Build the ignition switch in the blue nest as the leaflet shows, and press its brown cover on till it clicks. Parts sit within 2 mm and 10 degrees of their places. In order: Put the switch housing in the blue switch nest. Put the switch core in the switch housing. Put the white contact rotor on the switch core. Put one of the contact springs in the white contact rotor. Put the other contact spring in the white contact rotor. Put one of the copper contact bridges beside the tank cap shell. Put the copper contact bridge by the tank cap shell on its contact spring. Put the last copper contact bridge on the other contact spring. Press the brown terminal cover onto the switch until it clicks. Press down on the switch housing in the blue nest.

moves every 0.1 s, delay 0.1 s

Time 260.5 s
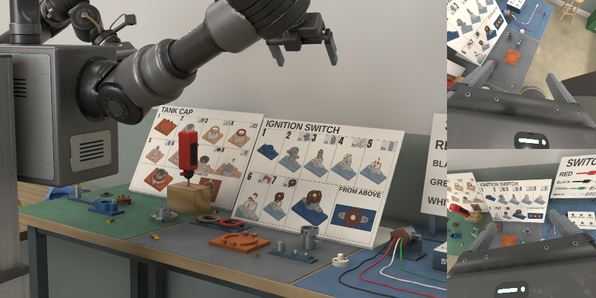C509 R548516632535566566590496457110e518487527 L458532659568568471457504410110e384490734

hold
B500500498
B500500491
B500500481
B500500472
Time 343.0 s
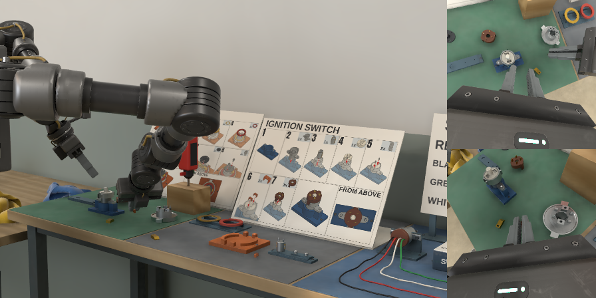C509 R443616702476564573595500532005e488538605 L416596716555581520534500406023e356507750

hold
hold
hold
R500500500
R500502500
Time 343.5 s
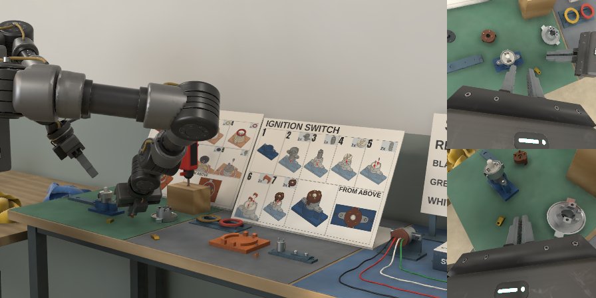C509 R442618702474564572594500534005e487540605 L416596716555581520534499406023e356507750

R500504500
R500505500
R500504500
R500504500
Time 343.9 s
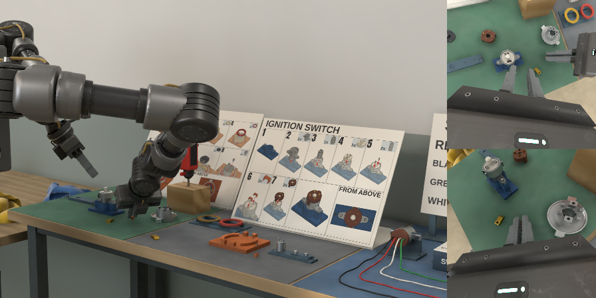C509 R442620702474564572594500534005e487541605 L416596716555581520534499406023e356507750

R500505500
R500505500
R500504500
R500503500
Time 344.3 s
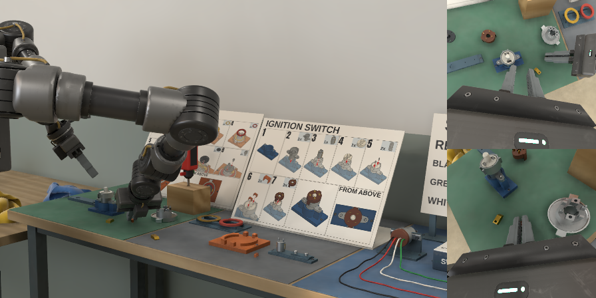C509 R442622702474564572594500534005e487543606 L416596716555581520534499406023e356507750

R500500500
hold
hold
hold
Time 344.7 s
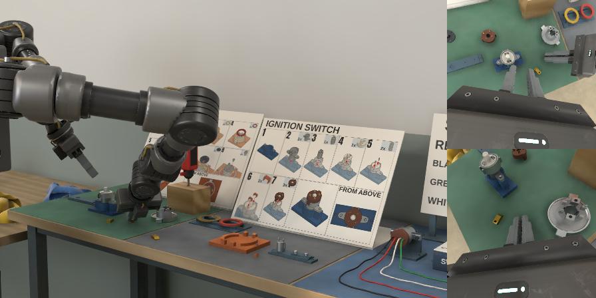C509 R442622702474564572594500534005e487543606 L416596716555581520534499406023e356507750

hold
hold
R500500500500500500511
hold
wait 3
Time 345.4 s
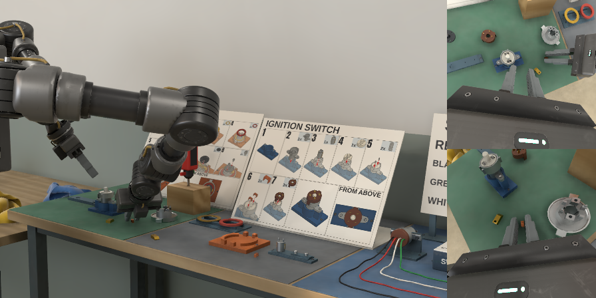C509 R442622702474564572594500534016e487543606 L416596716555581520534499406023e356507750

hold
R499495500
R500490500500500499508
R504482499500501499500
R509478497500503500500 L501501499
R518480494500510500500 L508508492
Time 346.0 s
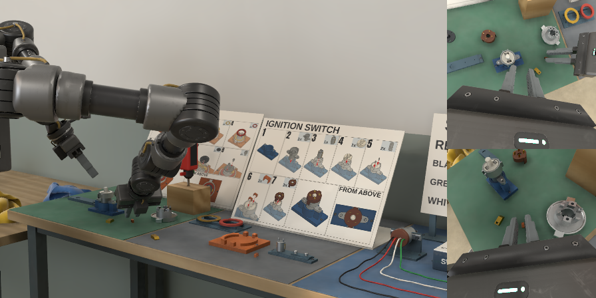C509 R443618701475564572594499533021e487540605 L416596716555581520534499406023e356507750

R527485492500516500500 L518517485
R533489490500519501500 L528525477
R536491489500521501500 L534530472
R537491488499521500500e501491483 L535533470
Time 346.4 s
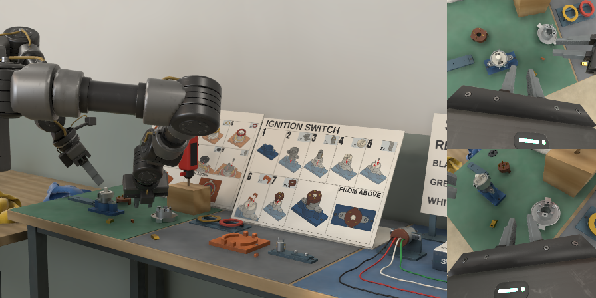C509 R452612699488564576599500516024e488537597 L422602711555581520534499406023e363512745

R538491487499521500500e500491485 L533531471
R538491487499521500500e500492486 L526524477
R537492487500521500500e500493488 L518517484
R535492488500521500500e501491493 L510508492
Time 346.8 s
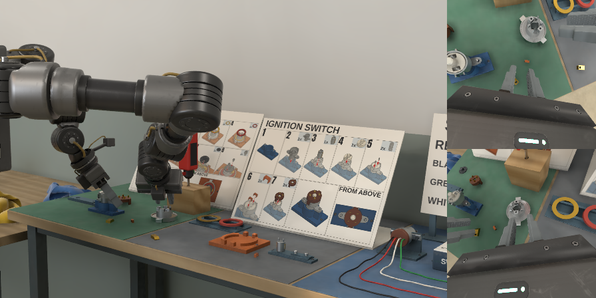C509 R467608694509565575599501487024e488534591 L435614700555581520534500406023e374524734

R534492488500520500500
R534493488499520500500 L500500500
R535493487499521500500
R536492486499521500500
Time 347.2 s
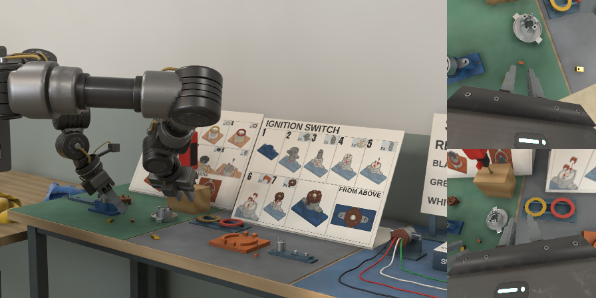C509 R481605688529565570592501460024e488531588 L437616698555581520534500406023e375526731

R537492486499521500500
R538492485499521500500e500486509
R538492485499521499500e499486512
R538492484499521499500e500487514
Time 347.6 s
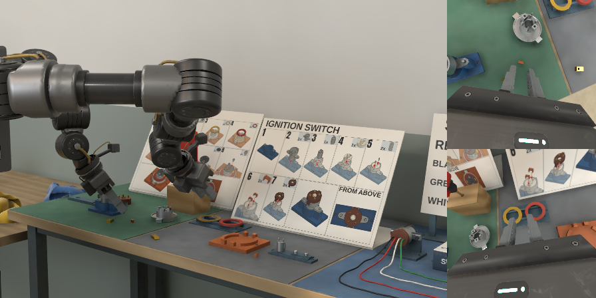C509 R495602683547566558577501436024e488527589 L437616698555581520534500406023e375526732

R537493484499521500500e500488516
R534494485499521500500
R533494486499521500500
R532494486499521500500
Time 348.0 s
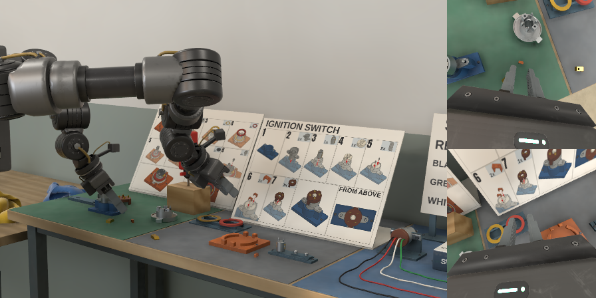C509 R510600676562566542556501417024e488522594 L437616698555581520534500406023e375526732

R532494486499521500500
R530495486499520500500
R527495487499518500500
R520496490499514500500
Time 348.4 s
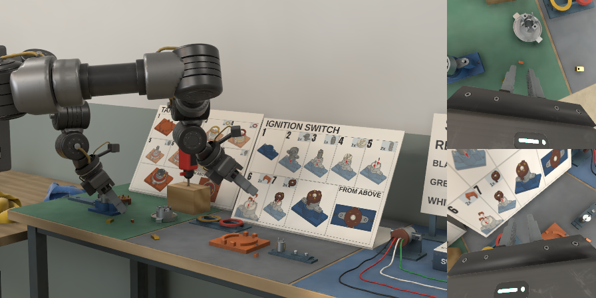C509 R522597671571567523531500405024e488520602 L437616698555581520534500406023e375526732

R512497494500508500500
R505499497500504500500
hold
hold
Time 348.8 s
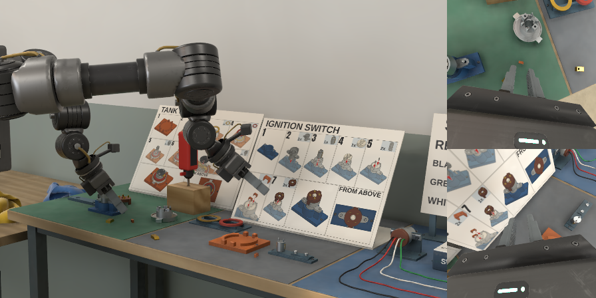C509 R529596668573567513518500402024e487520605 L437616698555581520534500406023e375526732

hold
L510503505500501500500
L519506508
L520510509500501500500
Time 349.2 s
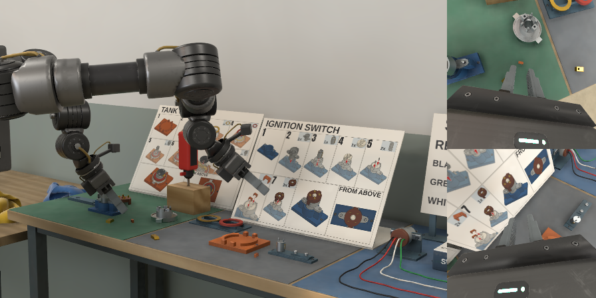C509 R528596668573567513517500402024e487520606 L437616698555581520534500406023e375527732

L515512506
L507512503
L502508501
L500504500
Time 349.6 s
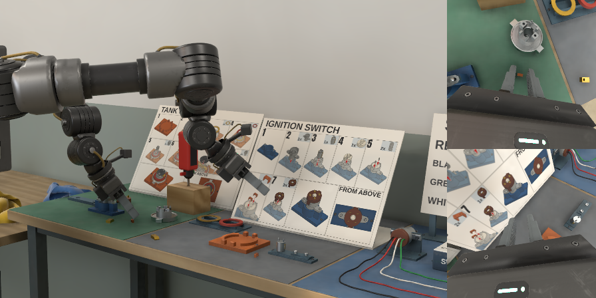C509 R529596668573567513517500402024e487520606 L445621701555581519533500406023e376531731

L499503500
hold
L500502500
hold
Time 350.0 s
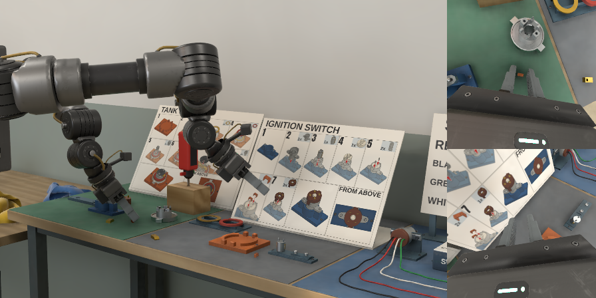C509 R528596668573567513518500402024e487520606 L445622701555581519533500406023e376532731

L500500500500500500477
hold
hold
L499500500
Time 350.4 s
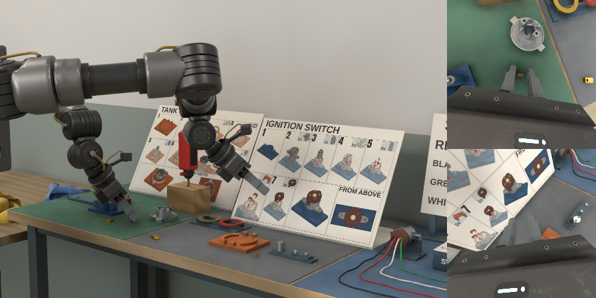C509 R528596668573567513518500402024e487520606 L445622701555581519533500406020e376532731

hold
hold
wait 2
L500496500
L500491500
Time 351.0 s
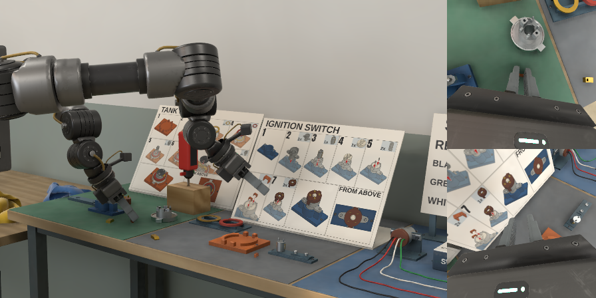C509 R528596668573567513518500402024e487520606 L445622701556581519533500406011e376532731

L498482501500499500500e501483500
L495476504500497500500
L487471510500493500500
L479471517500488500500
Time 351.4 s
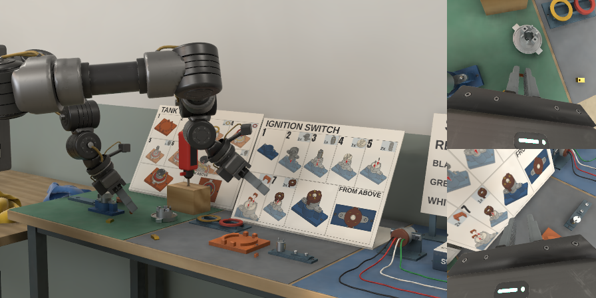C509 R529596668573567513517500402024e487520606 L443615702555581521535500406011e375527731

L473475522500484500500
L471481525501482500500
L469484525501481501500e497480500
L467486526501481501500e498470495
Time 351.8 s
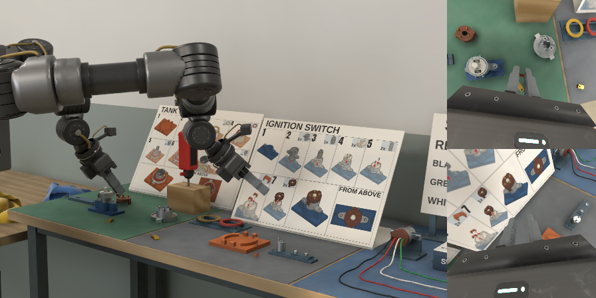C509 R528596668573567513518500402024e487520606 L433606710550581531554499416011e373519734

L467488526500481501500e499464490
L469492524500483500500e498470492
Re499496502 L474498520500486500500e498484497
L480503515500491501500e499492498
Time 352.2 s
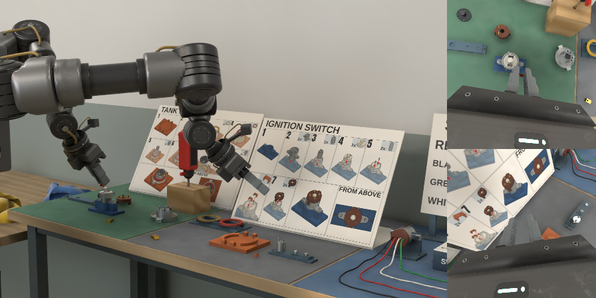C509 R528596668573567513517500402024e487520606 L421602720541581542572499431011e372507732

L489503509500495501500e500496498
Le501498497
hold
L500500499
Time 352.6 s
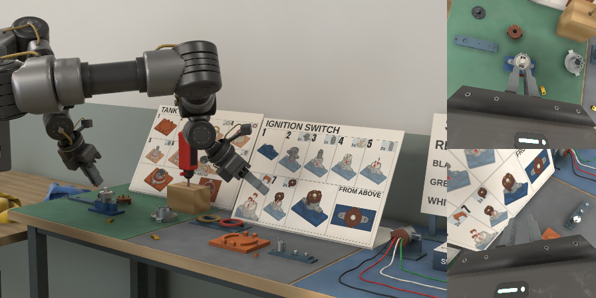C509 R528596668573567513518500402024e487519606 L417603723538581545577500436011e372505732

hold
L504500505
L512500515
L518501521
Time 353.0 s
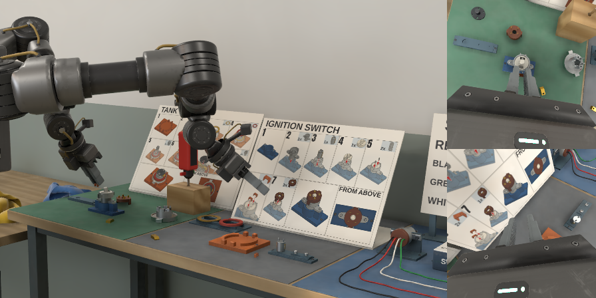C509 R528596668573567513518500402024e487519606 L418603724538581545576500436011e371505732

L518503522500501500500
L513506516
L506507508
L502507502
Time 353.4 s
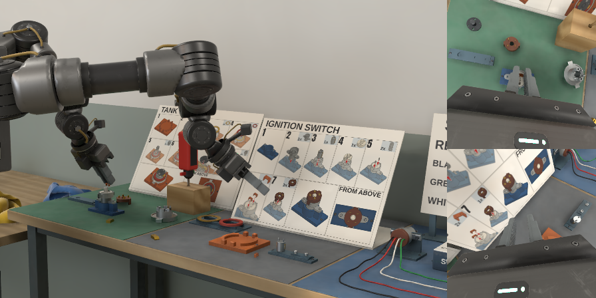C509 R528596668573567513518500402024e487519606 L424604732538581544576500435011e369508736

L500506499
L500505499
L500504500
hold
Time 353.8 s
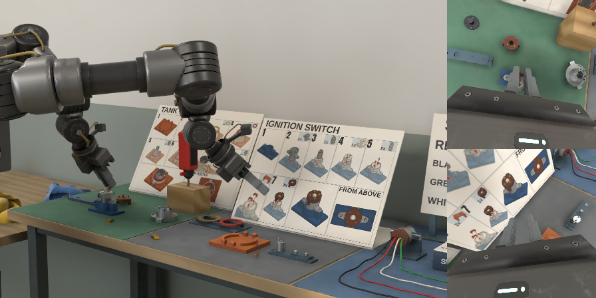C509 R528596668573567513518500402024e487519606 L424607732538581545576500435011e369510737

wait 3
L499500500
L499501500
L499502500
L500503500
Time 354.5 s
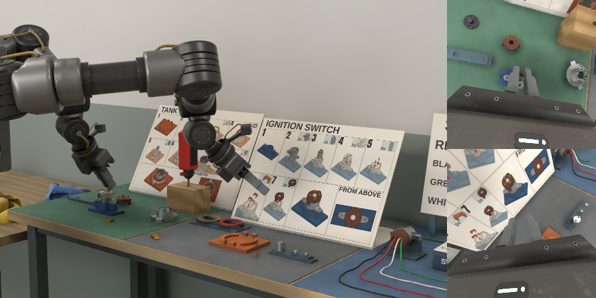C509 R528596668573567513518500402024e487519606 L424607732538581544576500435011e370511737

L500503500
L500503500
hold
hold
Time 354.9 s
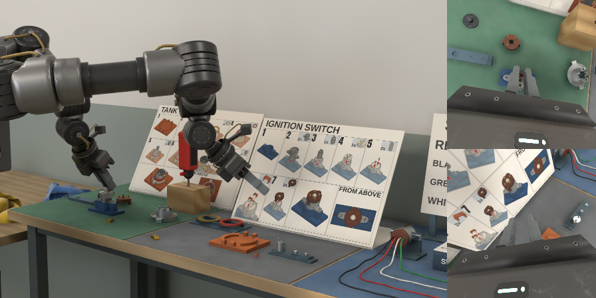C509 R528596668573567513518500402024e487519606 L424608732538581544576500435011e370512737

hold
L500500500500500500510
L500500500500500500505
hold
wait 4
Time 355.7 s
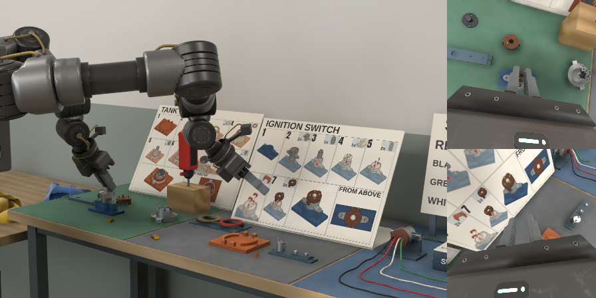C509 R528596668573567513518500402024e487519606 L424609732538581544576500435015e370512737

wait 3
L499493500
L499486500
L500478500e497480497
L500474499
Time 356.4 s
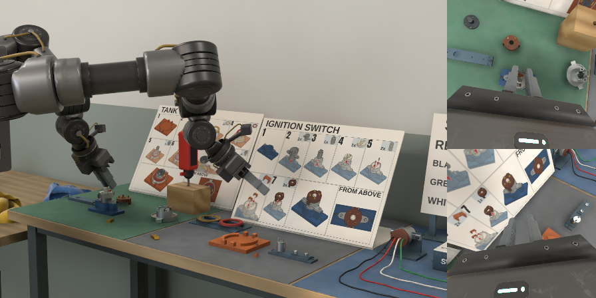C509 R529596668573567513518500402024e487519606 L424606732538581544576500435016e369510737

L500475499
L499480500
L500488501
hold
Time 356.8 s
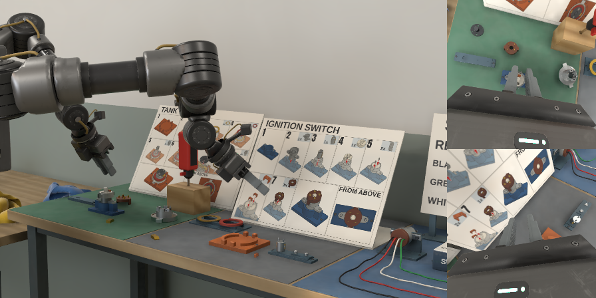C509 R528596668573567513517500402024e487519606 L424597731538581544576500435016e367502736

hold
hold
hold
B496500497
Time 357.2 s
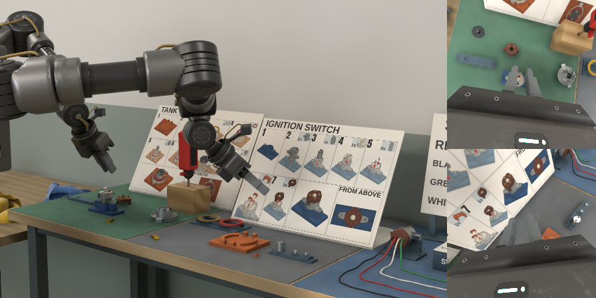C509 R528596668573567513518500402024e487519606 L424596732538581544576500435016e367501736

B484500487
B468501472
R497497494 L497497495 B455502457
L496495491 B448503451
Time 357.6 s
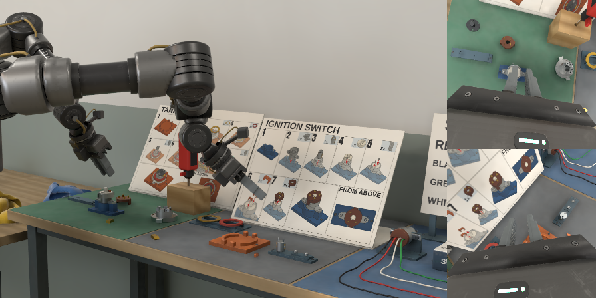C509 R525597654573567509513499401024e482519597 L424597723540582542573500432016e366501731

R496496491 B449503454
B456502461
R501501506 B471501475
L504506509499500500500
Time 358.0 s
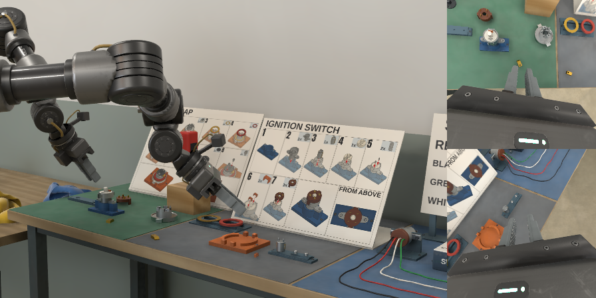C509 R511595612575566501501501400024e463519562 L419594692545581538564500423016e365501710

R504504509 L504505507
R503503504
hold
hold
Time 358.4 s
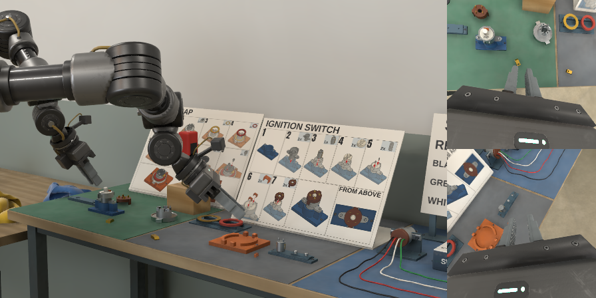C509 R512597612574567500500500400024e460519558 L421597693545581537563500423016e365502708

hold
hold
hold
hold
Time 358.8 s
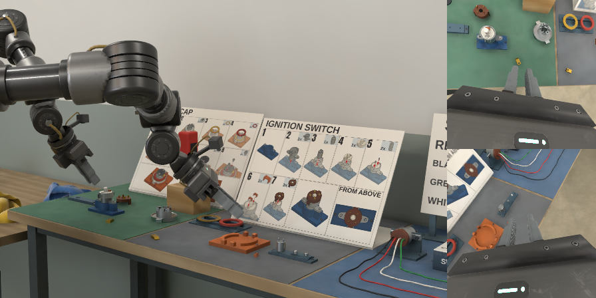C509 R511596612574567500500500400024e460519558 L420596693546581537563500423016e365502708

hold
R499500500500501500500 L499499501500501500540
R500505505500504500500 L499497509500505499540
R502511512500509499500 L500495519500510498540
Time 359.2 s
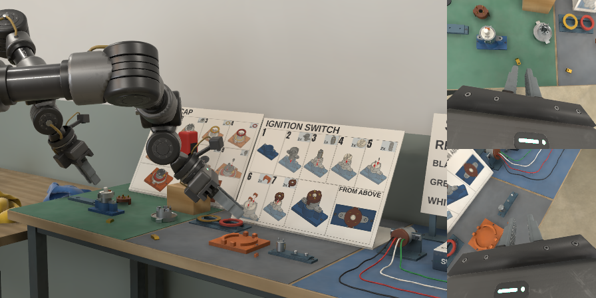C509 R512596612574567499499500400024e460519559 L420596693546581537562500422016e364502708

R503518519499514499500 L500493530500515497540
R503522524499517499500 L500492536500518496528
R502524526499518499500e491517570 L499491537500520495500
R502524526500519498500e486519571 L499491535500521495500
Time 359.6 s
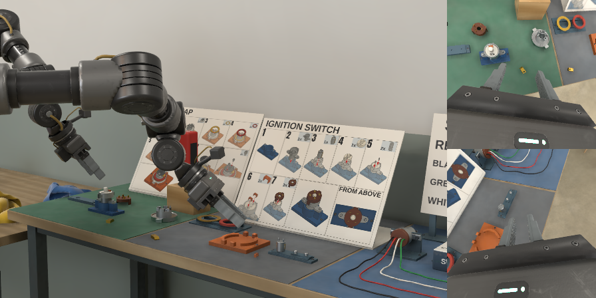C509 R513604619573566485480499402024e460524576 L420593705556579527545498411062e354501723

R502523525500519498500e481524567 L499492538500521495500
R501521522500518498500 L499493542500521496500
R501517517500514499500 L499496543499521496500
R500511512500509499500 L499497542499521495500e453515529
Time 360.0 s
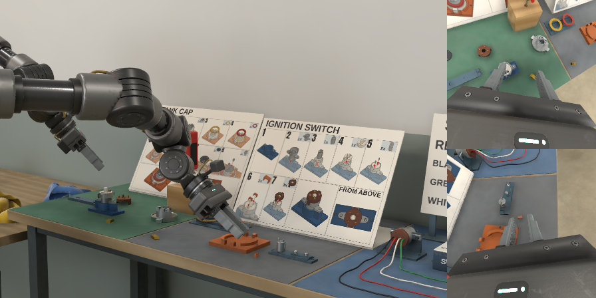C509 R514613629569564467457500410024e453533602 L420590720565575510519497402062e333505743

R500505505 L498499542500521495500e458515523
R500501501500502500500 L498500542500521495500e464521519
L497503542500521495500e472525515
R500501500500500500500 L497504541500521495500e482523510
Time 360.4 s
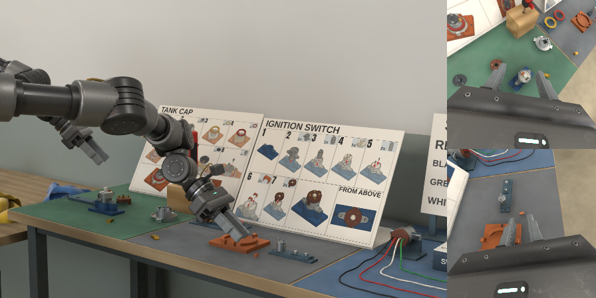C509 R514615631567564462451500413024e449538610 L419590737570571490490496401062e317511753

L497506538500521495500
R500500500 L498506536500521496500
L497508533500520496500
L498506531500518496500
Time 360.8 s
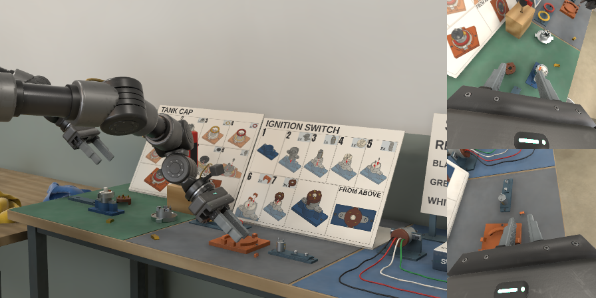C509 R514615631567564463451500413024e449538610 L418592752568567471462498408062e312519756

L497506524500513497500
L499504515500509498500
L499502507
hold
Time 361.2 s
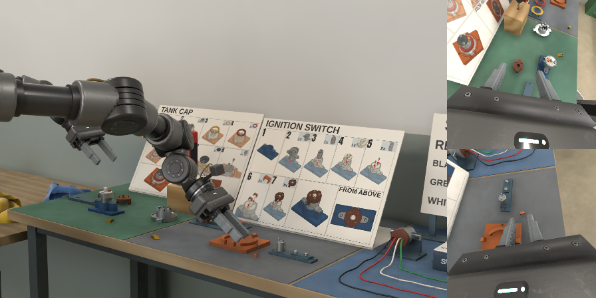C509 R514615631567564463451500413024e449538610 L417595761565564459447500416062e318525754

hold
hold
R500500500
R506502496500499500500
R517504490500498500500
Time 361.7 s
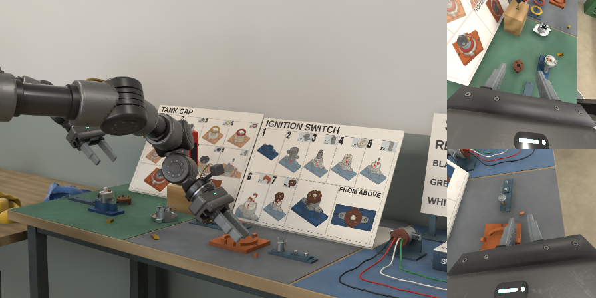C509 R514615631567564463451500413024e449538610 L417595761565564459446500416062e318525754

R523508486500498500500
R520512488500498500500
R512513492
R505509497
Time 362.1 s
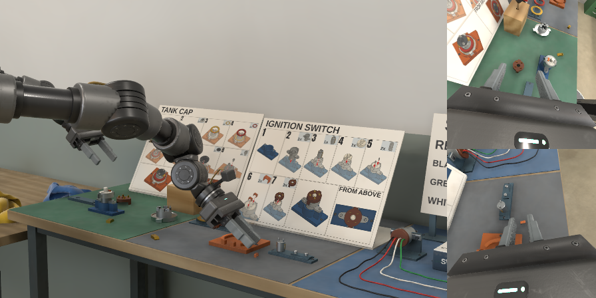C509 R521618627568564464453500412024e450541607 L417594761565564459447500415062e318525754

R501506500
R499504501
R499503500
R500502500
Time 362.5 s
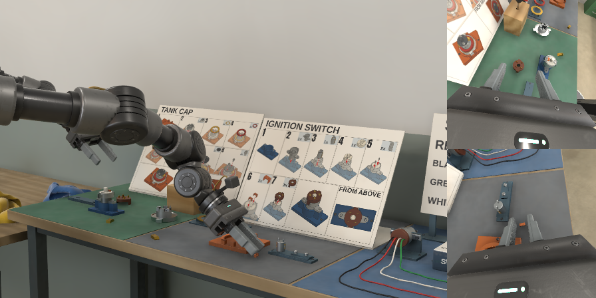C509 R522621626568564464454500411024e450543607 L417595761565564459447500415062e318525754

hold
hold
hold
R500500500500500500476
hold
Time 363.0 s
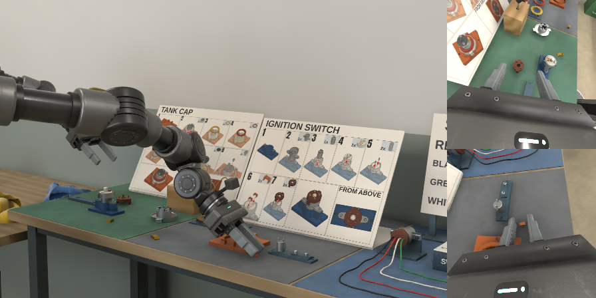C509 R522622626568564465454500411024e450543607 L417595761565564459447500415062e318525754

hold
hold
hold
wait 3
R500495500
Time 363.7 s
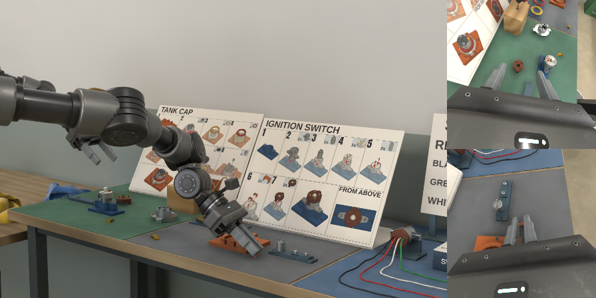C509 R522622626568564465454500411011e449544607 L417595761565564459447500415062e318525754

R499490500
R496482503500499500500
R491477507500497500500
R480477518500493500500
